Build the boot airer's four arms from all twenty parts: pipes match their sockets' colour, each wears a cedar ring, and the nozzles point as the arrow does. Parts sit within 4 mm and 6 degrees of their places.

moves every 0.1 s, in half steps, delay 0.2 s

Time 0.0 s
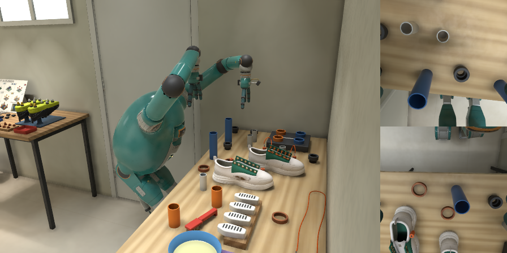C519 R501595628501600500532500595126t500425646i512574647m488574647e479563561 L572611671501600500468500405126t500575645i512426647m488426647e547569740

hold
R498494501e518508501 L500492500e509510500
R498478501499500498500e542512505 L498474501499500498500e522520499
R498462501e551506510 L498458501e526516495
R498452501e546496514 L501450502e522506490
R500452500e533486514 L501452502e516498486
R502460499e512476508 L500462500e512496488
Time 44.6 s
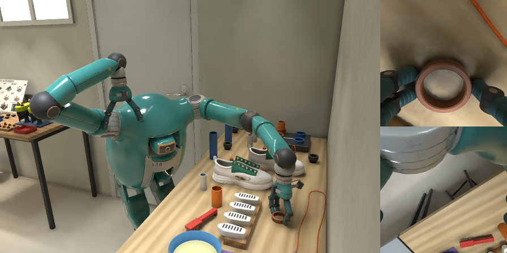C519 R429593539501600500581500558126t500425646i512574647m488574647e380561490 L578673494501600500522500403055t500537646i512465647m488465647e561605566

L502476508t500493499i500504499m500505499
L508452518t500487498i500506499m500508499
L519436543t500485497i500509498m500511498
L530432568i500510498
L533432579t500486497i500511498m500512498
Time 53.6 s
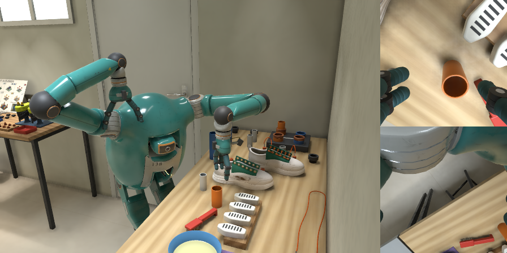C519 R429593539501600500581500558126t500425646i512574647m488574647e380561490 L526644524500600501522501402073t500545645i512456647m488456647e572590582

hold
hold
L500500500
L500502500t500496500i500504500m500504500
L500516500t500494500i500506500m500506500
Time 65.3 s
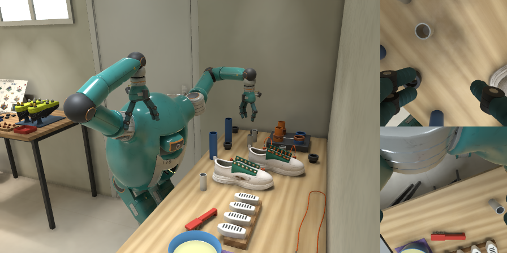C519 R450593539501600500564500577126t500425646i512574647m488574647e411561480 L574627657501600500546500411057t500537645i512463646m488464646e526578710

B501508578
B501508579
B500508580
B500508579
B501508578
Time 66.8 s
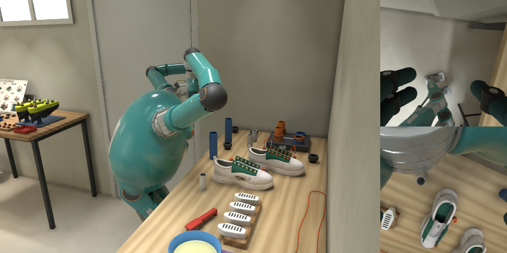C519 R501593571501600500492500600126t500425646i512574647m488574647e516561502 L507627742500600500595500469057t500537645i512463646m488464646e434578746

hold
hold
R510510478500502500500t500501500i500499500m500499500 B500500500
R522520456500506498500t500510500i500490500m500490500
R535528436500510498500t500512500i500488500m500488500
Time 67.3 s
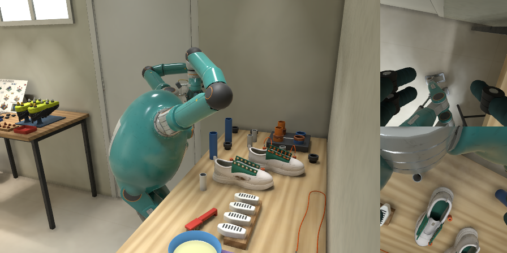C519 R502593573501600500489500599126t500425646i512574647m488574647e521561506 L503627744500600500596500472057t500537645i512463646m488464646e429577746

R543534424500510498500t500511500i500489500m500489500
R545538416500510498500t500508499i500490499m500490499
R545538414500512496500t500507500i500489500m500489500
R543536414500512496500t500506500i500489500m500489500e366524471
R545536414500512496500t500506500i500488500m500488500
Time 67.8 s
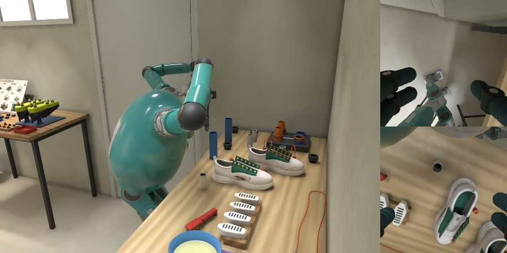C519 R513602553502600501498499600101t500439646i512558647m488558647e498574488 L503627744500600500596500472057t500537645i512463646m488464646e428578746

R545538414500512494500t500507500i500496500m500496500
R543540412498512496500t500507500i500496500m500496500
R541538410498510496500t500508500i500497500m500497500
R541538410498510494500t500499500i500496500m500496500e456512504
R541540410498512494500t500508500i500489499m500489499
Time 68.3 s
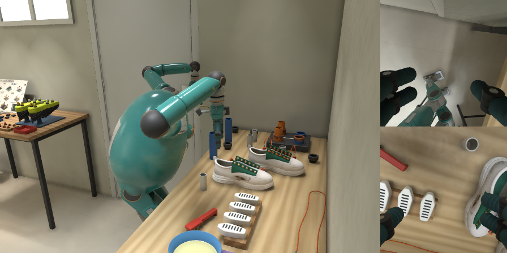C519 R524612529504600500510500600081t500449646i512547647m488547647e467578485 L503627744500600500596500472057t500537645i512463646m488464646e428577746

R541540410500512496500t500503500i500499500m500499500
R539540410500512496500t500506500i500497500m500497500
R537542412498512496500t500500499i500504500m500504500
R537544412498512496500i500503500m500503500e504504498
R537546410498512496500t500499500e510506496
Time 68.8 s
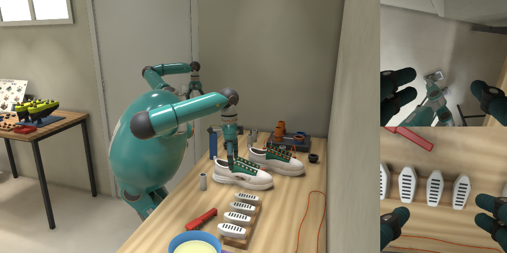C519 R534623503507600499520499598069t500455646i512541647m488541647e459579486 L503627744500600500596500472057t500537645i512463646m488464646e428577746

R535548412498512496500e514502496
R531550412498512496500e518502496
R531550412498512496500
R531548412498512496500
R529548412498510496500
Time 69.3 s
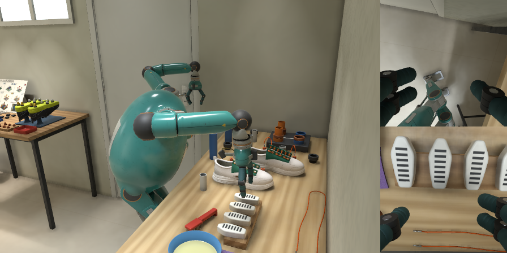C519 R542636478509600497531500595072t500454646i512544647m488544647e461580485 L503627744500600500596500472057t500537645i512463646m488464646e428577746

R527550410498510496500
R527550410498512496500
R525548410498512496500
R525548410498512496500
R523550410498512496500
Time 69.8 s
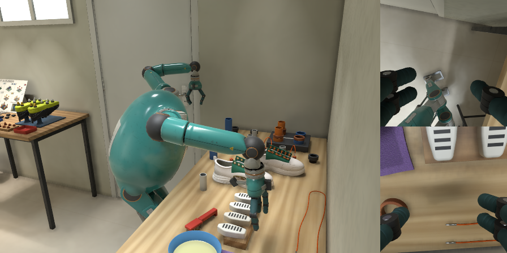C519 R549650454511599495541500591072t500454646i512544647m488544647e472580484 L503627744500600500596500472057t500537645i512463646m488464646e428578746

R523550412498512498500
R521544418498510498500
R517534434496508498500
R512524450496506498500
R508512474
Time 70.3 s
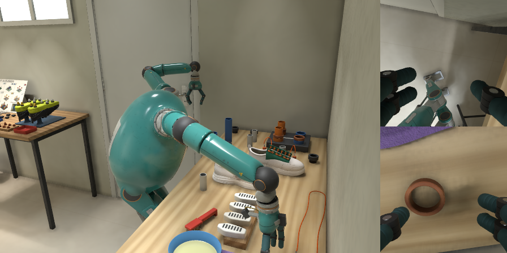C519 R554663430512599493550499587072t500454646i512544647m488544647e493584484 L503627744500600501596500472057t500537645i512463646m488464646e428578746

R504504492
hold
hold
R492518500t500503500i500498500m500497500
R484538500t500506500i500495500m500495500
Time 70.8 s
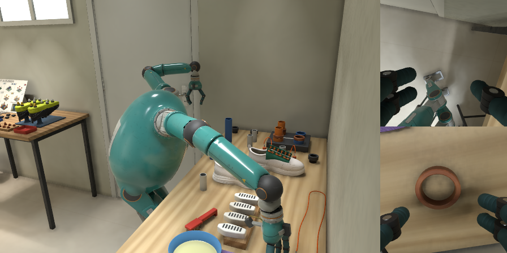C519 R555665425513599492552500586072t500454646i512544647m488544647e502588486 L503627744500600501596500472057t500537645i512463646m488464646e428578746

R486544500t500503500i500498500m500498500
R494538500t500508499i500493499m500494499
R500524500t500499500i500501500m500501500
Ri500501500m500501500
hold
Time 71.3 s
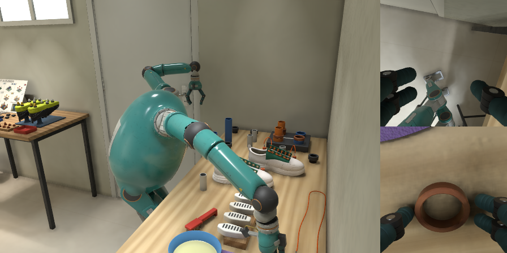C519 R553674425513599492551500586062t500461645i512539646m488539646e502589485 L503627744500600501596500472057t500537645i512463646m488464646e428578746

hold
Ri500502500
Ri500503501
Rt500505500i500495500m500495500 L498492492
L494478476
Ri500495500m500495500 L492462458
Rt500505500i500495500m500495500 L489448444
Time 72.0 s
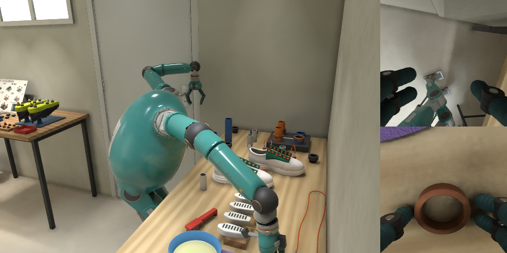C519 R553674425513599492551500586065t500458646i512541647m488541647e503590485 L503627743500600500596500472057t500537645i512463646m488464646e428578746

Rt500505500i500495500m500495500 L487442434
Rt500505500i500495500m500495500 L487442430e522498512
Rt500500499i500499500m500495500 L487442430e532498516
Rt500505499i500497500m500497500 L487446430e540494516
R502488504t500511498i500493499m500494499 L487456440
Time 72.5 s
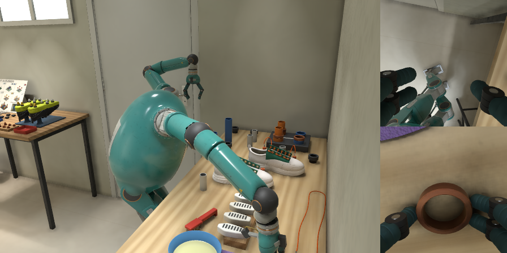C519 R553674425513599492551500586053t500465646i512535647m488534647e503590485 L499613728501600501596499472057t500537645i512463646m488464646e431577747

R508466512t500516497i500490498m500491498 L490466454498500502500
R520452532 L494480470e520488502
R535450560i500489498m500489498 L498492488
R545450576t500514497
R549450580
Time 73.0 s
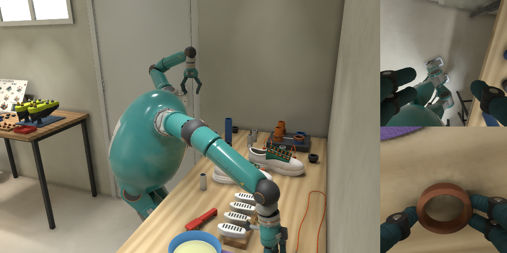C519 R555668428513599492552500586050t500466645i512534646m488533647e499586485 L496602713500600501596500472057t500537645i512463646m488464646e439575750

R549452582
R549452582
R551452580
R551454582
R551456584
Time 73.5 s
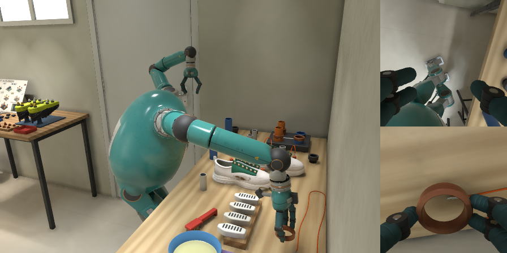C519 R568654450513599491552500586050t500466645i512534646m488533647e493582485 L496601713500600500596500472057t500537645i512463646m488464646e439574750

R551458584
R551460584
R553464587
R553466587
R553468587
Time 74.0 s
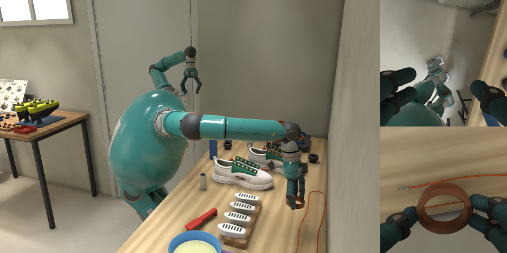C519 R583642473514599491552500585050t500466645i512534646m488533647e501581487 L496601713500600500596500472057t500537645i512463646m488464646e439574750

R555468589
R555468589
R553470587
R551470584
R543476572
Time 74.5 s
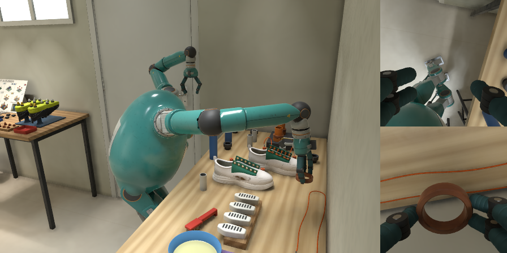C519 R598633497514599492552500585050t500466645i512534646m488533647e516580494 L496601713500600500596500472057t500537645i512463646m488464646e439574750

R533486554
R522494532
hold
R500500502
hold
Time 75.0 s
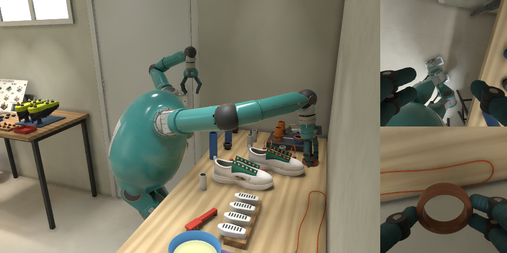C519 R609628515514599492552500585050t500466645i512534646m488533647e528579503 L496602713500600500596500472057t500537645i512463646m488464646e439574750

hold
B501501503
B505505513
B510511527
B516517541
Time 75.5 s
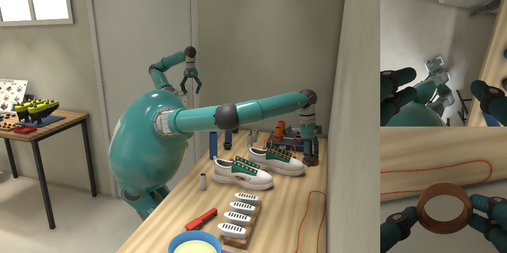C519 R609628515514599492552500586050t500466645i512534646m488533647e529579503 L496601713500600500596500472057t500537645i512463646m488464646e439574750

B520522553
B523527562
B525529568
B526530571
B526530572
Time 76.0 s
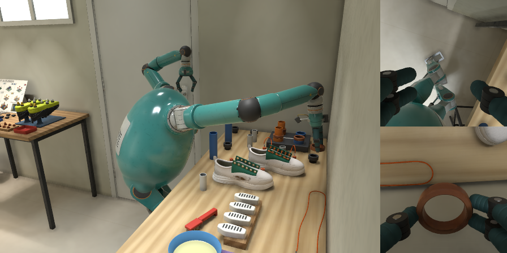C519 R632628554515599495537500593050t500466645i512534646m488533647e554579529 L487601730500600500599500489057t500537645i512463646m488464646e425574757

B525530569
B523527563
B520523555
B516519545
B512513533
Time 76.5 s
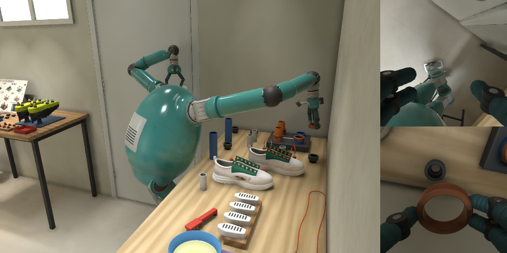C519 R653628623516599498511500599050t500466645i512534646m488533647e585579578 L467602755500600500599500515057t500537645i512463646m488464646e400574764

B507507519
hold
hold
hold
hold
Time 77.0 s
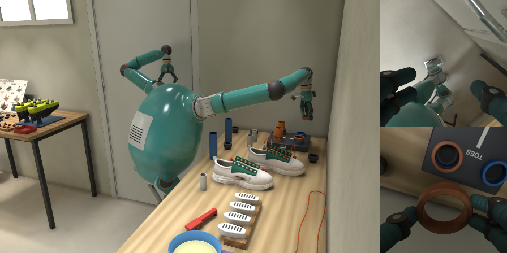C519 R656628652516599500500500600050t500466645i512534646m488533647e593579599 L457602763500600500597500526057t500537645i512463646m488464646e389574764

hold
hold
hold
R502512515
R506526536
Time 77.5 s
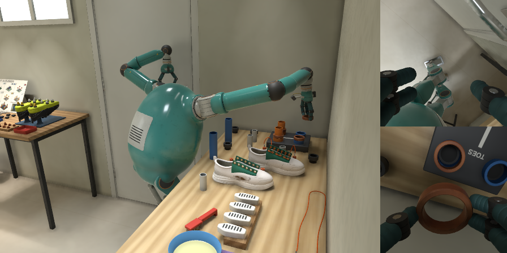C519 R656628651516599500500500600050t500466645i512534646m488533647e593579599 L457602762500600500597500525057t500537645i512463646m488464646e389574764

R510540553
R512548564
R512556568
R511558570
R510558567
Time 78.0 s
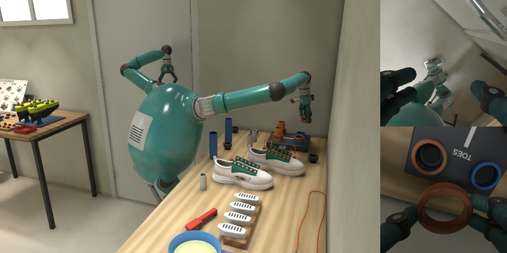C519 R658636661516599500500500600050t500466645i512534646m488533647e596583608 L457601762500600500597500526057t500537645i512463646m488464646e389574764

R510554560
R509546543
R505534526500500500500
R503518514
hold
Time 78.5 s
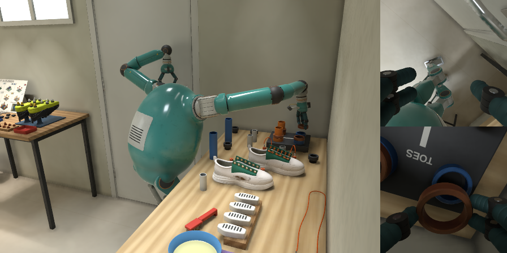C519 R660651678516599500500500600050t500466645i512534646m488533647e599591624 L457601762500600500597500526057t500537645i512463646m488464646e389574764

hold
hold
hold
R492512502501500498500e499494490
R486524503503500499500
R490524501503500499500
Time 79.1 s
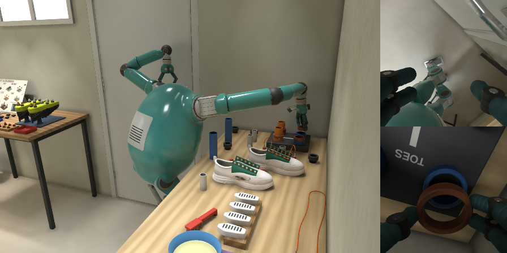C519 R661653680516599500500500600050t500466645i512534646m488533647e600592626 L457601762500600500597500525057t500537645i512463646m488464646e389574764

R496518500
R500512500
R500510500
hold
R500502500
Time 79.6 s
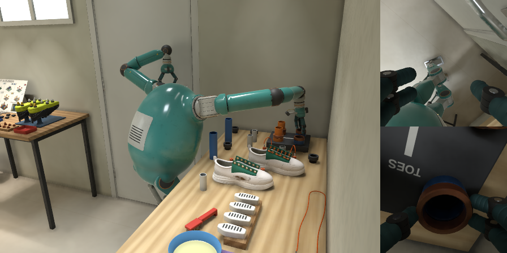C519 R659659680517599501500499600050t500466645i512534646m488533647e600593623 L457601762500600500597500526057t500537645i512463646m488464646e389574764

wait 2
Rt500507499i500494499m500494499
Rt500500501i500499500m500499500
Rt500498500i500502500m500502500
Rt500497500i500503500m500503500
Rt500497499i500504500m500504500
R500496500t500492500i500508500m500508500
R497474501t500491500m500509500
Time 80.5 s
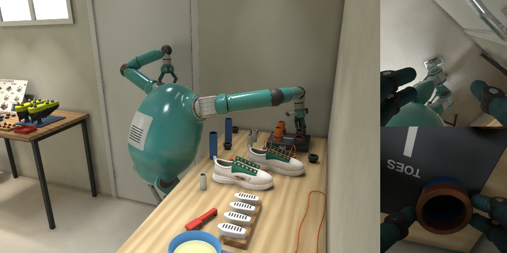C519 R659659680516599501500499600055t500463646i512537646m488535647e600593624 L457601762500600500597500526057t500537645i512463646m488464646e389574764

R490448501t500493500
R470428503499500502500
R446422504
R422436508500500504500
R408456509e490466466 Le498500499
